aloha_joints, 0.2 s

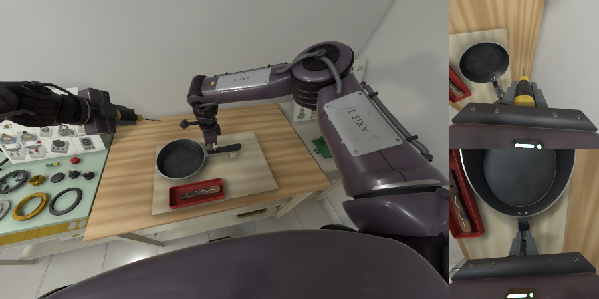R joints 103 7 -119 74 -66 19 -113, 544 -30 104, 0 0 -100, 100 2 0, 8. L joints 134 72 -125 119 -46 5 42, 550 214 307, 58 -41 -71, 77 0 63, 29. Torso joints 730. Base. Camera 129 -12 632, 59 -12 -80, -19 -98 0
[2.344, 1.252, -2.175, 2.079, -0.804, 0.086, 0.739, 0.26, 1.791, 0.120, -2.081, 1.293, -1.156, 0.334, -1.973, 0.07, 0.730, 0.000, 0.000, 0.000]

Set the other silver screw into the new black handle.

[2.344, 1.252, -2.175, 2.078, -0.803, 0.086, 0.739, 0.00, 1.773, 0.105, -2.086, 1.278, -1.146, 0.326, -1.970, 0.00, 0.730, 0.000, 0.000, 0.000]
